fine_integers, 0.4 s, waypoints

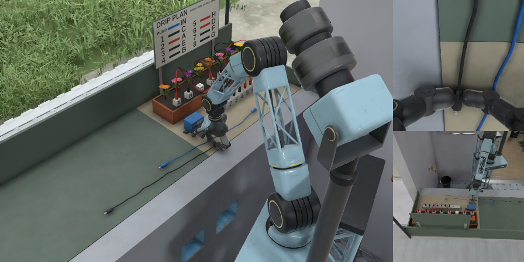R 524 -392 917, -2 -10 -99, 95 -31 2, 7, tips 0 -16 157, 30 120 161, 0 13 159, -30 113 167. Camera -88 957 2276, 36 -67 -65, -88 -47 0
52368,-39250,91705,24800,18023,-1161,658,0,-1646,15652,3034,11953,16075,0,1342,15859,-3034,11296,16672

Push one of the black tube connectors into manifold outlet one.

52273,-39302,92607,24852,18070,-1253,0,0,-173,14835,3034,11153,16675,0,-1172,14341,-3034,10545,17203
